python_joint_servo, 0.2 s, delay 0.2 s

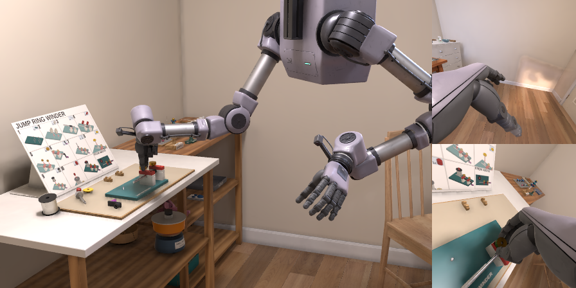R joints 26 -2 66 -38 -101 102, 517 -364 93, 1 0 -100, -27 -96 0, 16, tips 13 28 124, 22 60 126, 5 59 125, -12 43 56, -28 40 51. L joints -58 14 126 -68 -41 147, 242 363 164, 72 -6 -69, -24 -95 -17, 96, tips 15 12 123, 26 -105 124, 5 -106 125, -16 -106 122, -40 -102 103. Torso joints 622. Base. Camera 823 1462 619, -30 -92 -24, -95 31 -2
right.servo_j([0.461, -0.031, 1.145, -0.659, -1.760, 1.786])
right.gripper.move(0.016)
right.move_thumb(0.013, 0.028, 0.124)
right.move_index(0.022, 0.060, 0.126)
right.move_middle(0.005, 0.059, 0.125)
right.move_ring(-0.012, 0.043, 0.056)
right.move_little(-0.028, 0.040, 0.051)
left.servo_j([-1.017, 0.240, 2.192, -1.189, -0.710, 2.574])
left.gripper.move(0.096)
left.move_thumb(0.015, 0.012, 0.123)
left.move_index(0.026, -0.105, 0.124)
left.move_middle(0.005, -0.106, 0.125)
left.move_ring(-0.016, -0.106, 0.122)
left.move_little(-0.040, -0.102, 0.103)
torso.move(0.622)
base.move(0.000, 0.000, 0.000)

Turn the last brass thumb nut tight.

right.servo_j([0.666, -0.002, 0.832, -0.474, -1.955, 2.308])
right.gripper.move(0.002)
right.move_thumb(0.019, 0.052, 0.116)
right.move_index(0.021, 0.044, 0.119)
right.move_middle(0.005, 0.049, 0.120)
right.move_ring(-0.012, 0.042, 0.056)
left.servo_j([-1.015, 0.240, 2.194, -1.186, -0.710, 2.570])
